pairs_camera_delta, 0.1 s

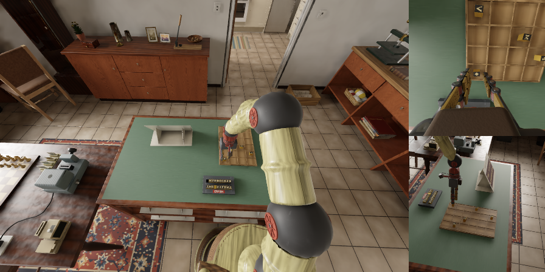R 134 130 996, 0 59 80, 100 -3 2, 32. Base. Camera 943, 0 -59 -81

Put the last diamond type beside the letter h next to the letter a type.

position x=+0 y=+2 z=+2 | base forward=+0 left=+0 turn_left=+0.0
